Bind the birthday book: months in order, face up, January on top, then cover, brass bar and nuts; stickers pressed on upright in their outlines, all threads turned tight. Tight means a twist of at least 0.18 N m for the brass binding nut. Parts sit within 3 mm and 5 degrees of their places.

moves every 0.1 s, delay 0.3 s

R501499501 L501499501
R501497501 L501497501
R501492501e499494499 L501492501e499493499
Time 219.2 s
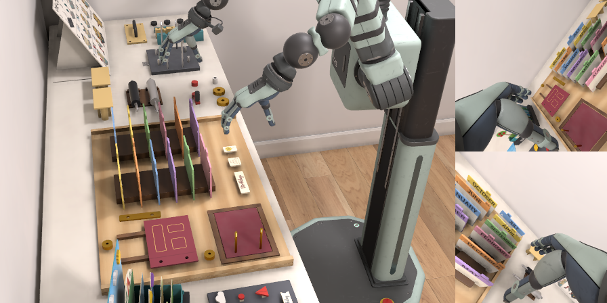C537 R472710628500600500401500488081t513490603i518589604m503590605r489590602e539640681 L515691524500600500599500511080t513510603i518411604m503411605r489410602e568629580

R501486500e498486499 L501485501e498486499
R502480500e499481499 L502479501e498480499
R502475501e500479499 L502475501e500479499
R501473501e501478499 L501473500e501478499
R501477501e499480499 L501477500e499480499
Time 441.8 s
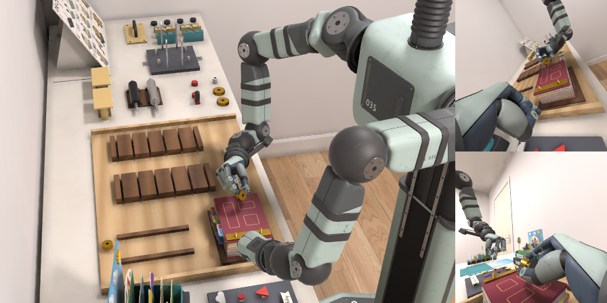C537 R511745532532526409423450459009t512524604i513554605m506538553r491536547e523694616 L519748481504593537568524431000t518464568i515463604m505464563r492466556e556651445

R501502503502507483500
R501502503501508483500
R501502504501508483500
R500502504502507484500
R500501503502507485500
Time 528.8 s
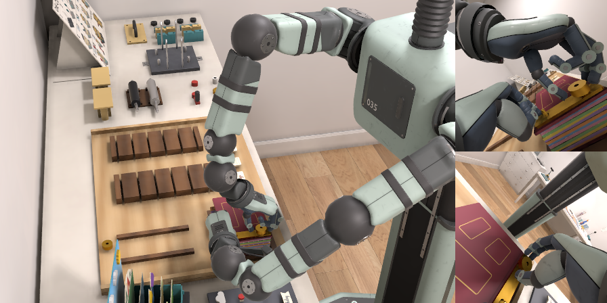C537 R523752509500600500598500521024t513521605i520557605m505558606r492534556e517642528 L502755508507580559532555422000t518463568i516467602m505464563r492466556e560698457

R500502500500541500500t500506498i499498499m500496498
R500501501500550500500t502519493i498492497m499490495r500500498e474500549 Li500503498
R499500501500552500500t503527488i498489495m499485493
R499500499499552500500t504522491i499491497m499486494r500500497 Li499502499
R499499498499549500500t508524490i499490497m499481492
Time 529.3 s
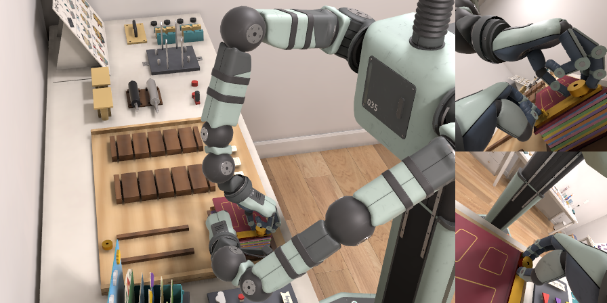C537 R523752509500600500595500469018t511525604i520553605m505557605r492534555e508642543 L502754508507580560531555422000t518463568i516466602m505464563r492466556e560698457

R498499498499531500500t511527487i498489496m499479490r500500498
R496499497t507528486i498491496m499477489r500500498 Li499501499
Rt507527487i498493497r500500498 Li499501499
Rt507528487i498492497m500475489r500500498
Rt505521491i498494498m501481492
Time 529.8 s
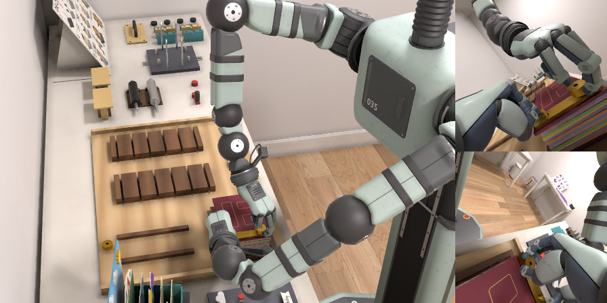C537 R524752509501600500556499417012t511529603i520548603m504559606r492534552e503642558 L502754508507580559532554422000t518463568i516466602m505464563r492466556e560698457

R496500496500501502500t502507497i499498499m500493498r500500501
R497500497500497502500t499500500i499500500m497500500
R497499497500478501500t500499500i500501500
R497499497500458501500m499501500
R498499497500448501500t500500499i500500499 Li500502499
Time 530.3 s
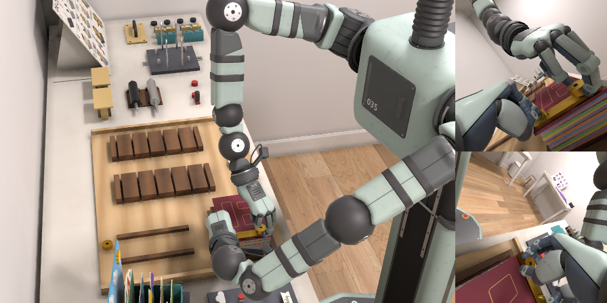C537 R524752509501600500558500418014t511528603i521548603m504559606r492534551e503642558 L502754508507580559532554422000t518463568i516466602m505464563r492466556e560698457

R499498498499446500500t499498499i499501499m499503499
R500499499500445500500t498493500i500505500m500505499r500500501
R501499500500449500500t499492501i499508501m501503500r500500502
R501499500500468500500t501492501i499509501m502501500r500500503 Li500503499
Rt501496501i499505501m502498500r500500503
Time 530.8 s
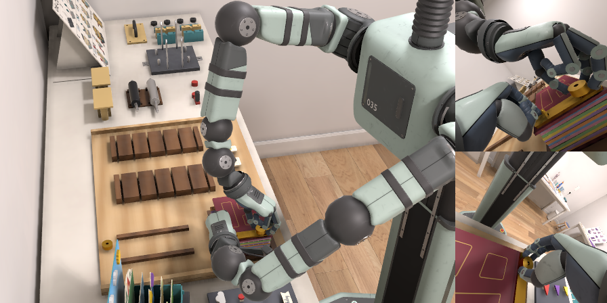C537 R523752509500600500600500502024t511522603i521555604m503563605r492534552e511642536 L502754508507580559531555422000t518463568i516466602m505464563r492466556e560698457

R500500501500498500500t501499501m501497500
hold
R500500501
hold
Rt501504500i500497500m500496500
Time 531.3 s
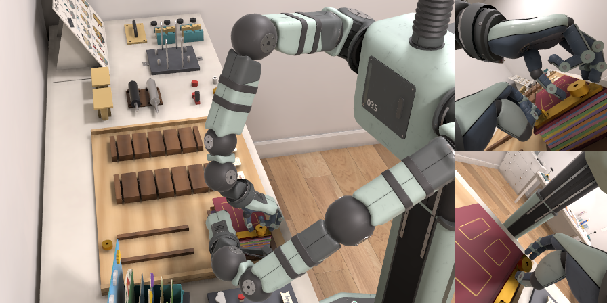C537 R523752509500600500598500521031t512517605i520561605m505561606r492534555e517642529 L502754508507580559531555422000t518463568i516467602m505464563r492466556e560698457

R500500499t501506500i500496500m500494500 Li500502499
Ri500496500 Li500501499
Rt500505500i500496500m500494500 Li499501499
R500500501500512500500t500502500i500496500m500499499 Li499500499
R500501501500533500500t500500499i500496500
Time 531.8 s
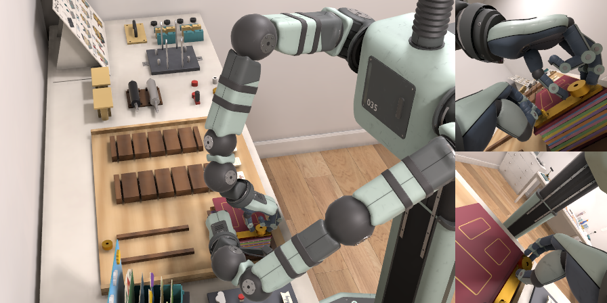C537 R523752508500600500598500521022t513522605i520557605m505557606r492534555e517642529 L502754508507580559531555422000t518463568i516466602m505464563r492466556e560698457

R500501501500548500500t500508498i499498499m500495498e473500547
R499501501500553500500t502521493i498492497m500488496r500500498 Li499501500
R499500500499552500500t503526490i498489496m500485494
R499500499499551500500t505528488i498488496m499482492r500500497 Li499501500
R499499498500540500500t509530486i498486495m499480491 Li500502499
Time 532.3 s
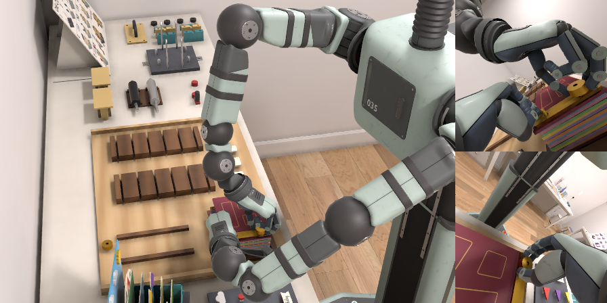C537 R523752508500600500587500451017t510526604i520554605m505557606r492534554e507642545 L502755508507580559531555422000t518463568i516466602m505464563r492466556e560698457

R499499499500520500500t511532484i497484494m499479490r500500498
Rt514530485i497485494m499480490r500500498
Rt515528487i497487495m497481491r500500498
Rt515525489i497489496m496483493r500500498
Rt508513496i498494498m501491497r500500499
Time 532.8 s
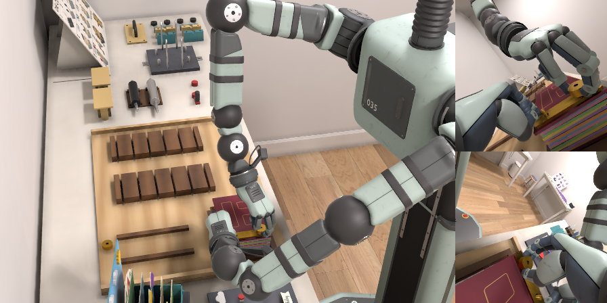C537 R523752508501600500556499417014t505527603i521553604m509556605r492534551e503642558 L502754508507580559531555422000t518463568i516466602m505464563r492466556e560698457

Rt498500500i499499500m504501501r500500501
R501499501500488501500t497499500m503503501 Li500503499
R501499501500467501500i499499499m502503500
R501499502501452500500t499499499i499499499
R500499501501448500500i500500499m501501499
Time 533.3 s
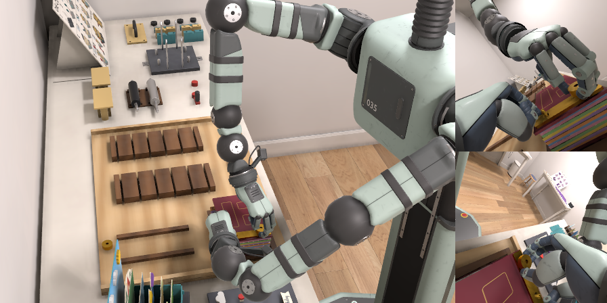C537 R523752508500600499562499421017t506526603i522556605m506556606r492534551e504642556 L502754508507580560531555422000t518463568i516466602m505464563r492466556e560698457

R500499501500448500500t501495500i500503500m502505500
R501499501500448500500t504491501i500506500m501506499r500500502 Li500502499
R501500501500460500500t509508499i498497500m497494498r500500503
R501500500500481500500t508521495i498490498m497486496r500501501 Li500501499
Rt504500501i499500500m498499500r500500503 Li499501499
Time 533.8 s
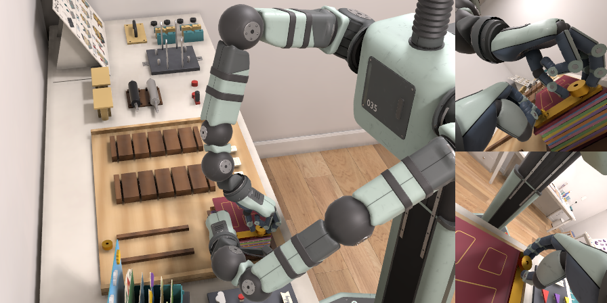C537 R523752508500600500599500512029t507520603i521560605m508562605r492534552e513642533 L502754508507580560531555422000t518463568i516466602m505464563r492466556e560698457

Rt502499501i500501501m500501501 Li499500499
R501500502500512500500t503513496i499495499m499495498r500500501
R500501501500533500500t504528489i498486496m499487495r500500498e477501534
R500501501500548500500t505535483i498483494m499484493
R500501501500552500500t506532484r500500498 Li499502499
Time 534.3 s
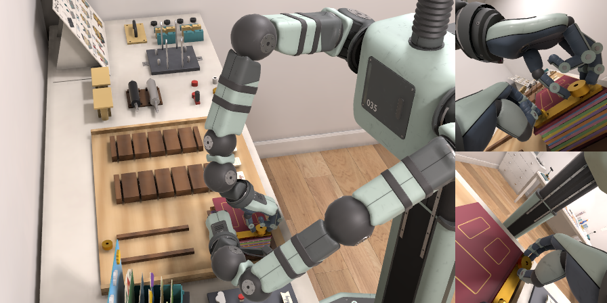C537 R523752508500600500600500507019t511524604i520555605m505556604r492534555e515642530 L503755508507580560531555423000t518463568i515464602m505464563r492466556e560698457

R500500499499553500500t507532484i498486495m499483493r500500498 Li499500500
R499500497499553500500t511532484m499481492r500500498 Li499500500
R498500497500542500500t514531485r500500498 Li499501500
R497499496500520501500t518530486i497491497r500500498
Rt521526488i497493497m499482493r500500498 Li500502499
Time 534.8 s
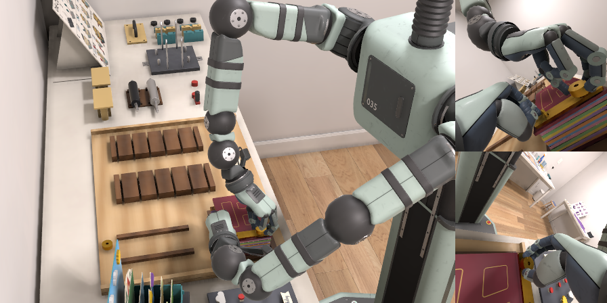C537 R524752509501600500570500429012t501529602i520550603m505557604r492534552e504642555 L502755508507580559532554422000t518463568i516466601m505464563r492466556e560698457

R496499496499502502500t523523490i498496498m498485494r500500498 Li500503499
Rt524520493i498498499m498486495r500501498
Rt523517494i498499499m498488495
Rt511509498i499499499m499493498
Rt492501498i500499500m501499500r500499501
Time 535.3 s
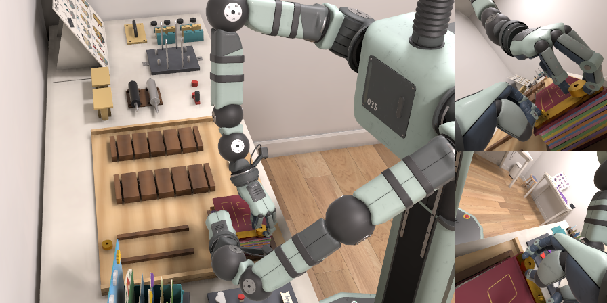C537 R524752509501600500557500418012t501529602i521549603m506559605r492534549e503642558 L502754508507580559532555422000t518463568i516467602m505464563r492466556e560698457

Rt487496500i501501500m501500500
Rm501501500 Li500502499
Rt490499499i500502500 Li500501499
Rt492501498i500502500m500501499
Rt493497498i500506501m500504500 Li499500499
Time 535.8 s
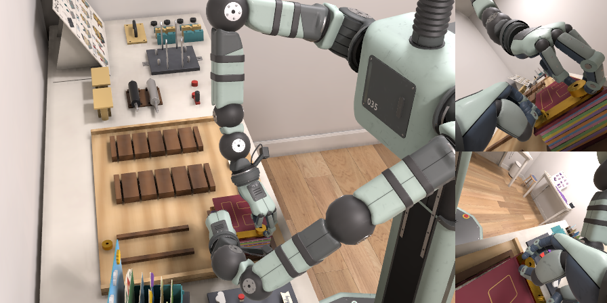C537 R524752509501600500556500417016t507526603i522549603m507560605r492534549e503642558 L502754508507580559532555422000t518463568i516467602m505464563r492466556e560698457

Rt500490500i499513502m499508500r500500503
Rt508489502i499515502r500500504
Rt511493503i498513501m499503500r500500505
Rt509498502i498504500m499498500 Li499501500
Ri499499500r500500502
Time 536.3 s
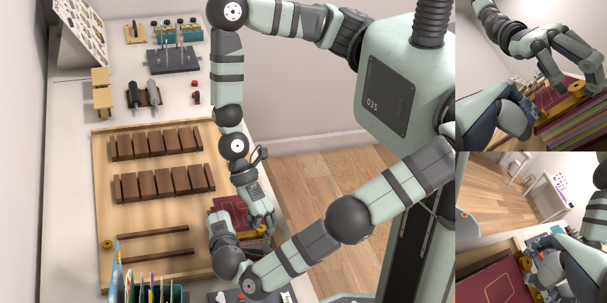C537 R523752508500600500556500417032t503519602i521560605m506567605r492533551e503642558 L502755508507580559532555422000t518463568i515465601m505464563r492466556e560698457

R500494501t503500500i500496500m500496500r500500501 Li500502499
R500483500m500497500r500500501 Li501504498
R495478500500503500500t501498500i500500501m500499500 L503498501
R485482500500509500500i500501500 L503489499
R476489501500515500500 L505480491i501506497
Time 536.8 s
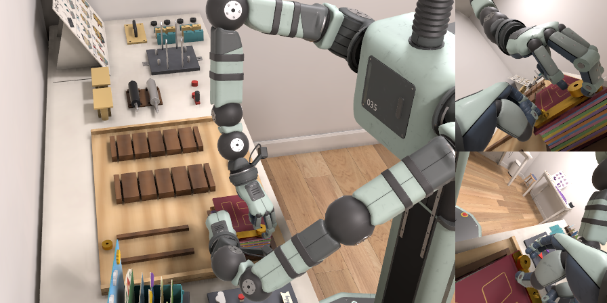C537 R523749508500600500556500417034t512516604i520563605m505564605r492533555e504639559 L502755508507580559531555422000t518463568i516465602m505464563r492466556e560698457

R472495501500517500500 L508478477500499500500i499498501e494465476
R471498501500518500500 L513483470498496498500i498493504e496457472
R470500501500519500500 L518490469494492496500i498491505
R470500501500518500500 L520497473492489495500i499493503
R467499501500519501500 L520501478491488494500i499497501
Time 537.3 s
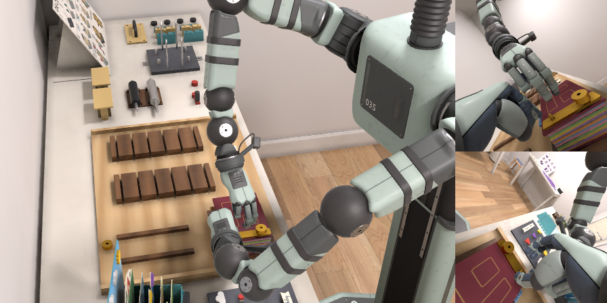C537 R508743508500600500530500404036t512515604i520564605m505564605r492533555e504635566 L506747498506582557536552423000t518463568i515464603m505464563r492466556e556682448

R469499501500519501500e497507509 L519502480490487493500
R470499501500519500500 L519502480490487493500
R470499501500518500500 L518503480491488494500
R470500501500518501500 L516503482492489495500
R471499500500518501500 L512501487494492496500
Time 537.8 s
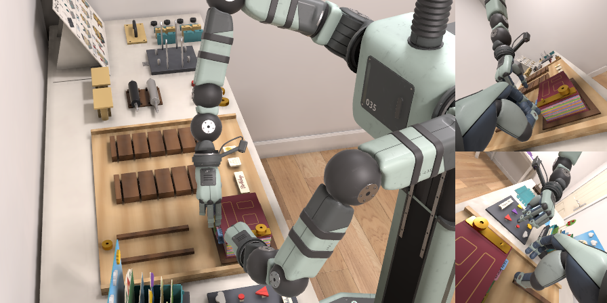C537 R491743509501600500495500400036t512515604i520564605m505564605r492533555e503638572 L515748485504590544560533427000t518463568i515461604m505464563r492466556e555658444

R471499500500518500500 L506500494497496498500
R471499501500518500500 L502500499
R470499501500518501500
R470499501500518501500
R471499500500518500500
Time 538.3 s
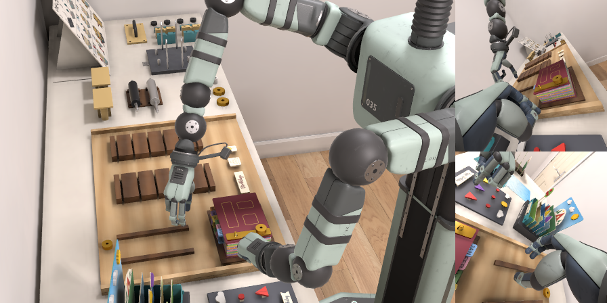C537 R476743509500600500465500406036t512515604i520564605m505564605r492533555e502640572 L519748480504593538568525431000t518463568i515461604m505464563r492466556e556651444

R471499500500518500500
R471499501500518501500
R470498501500519501500
R470499501500519500500
R471499501500518500500
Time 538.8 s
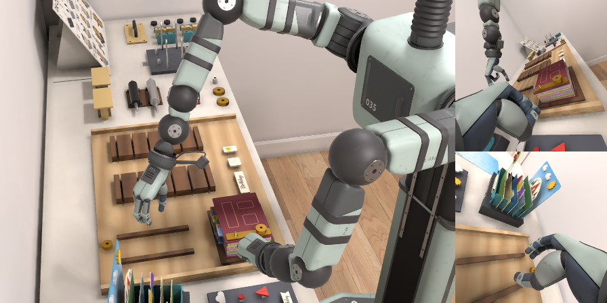C537 R457743509500600500432500426036t512515604i520564605m505564605r492533555e502643568 L519748480504593538568525431000t518463568i515461604m505464563r492466556e556652444

R471499500500518501500
R472500501500518501500
R473504501500518500500
R477511501500517500500
R483519500500516501500
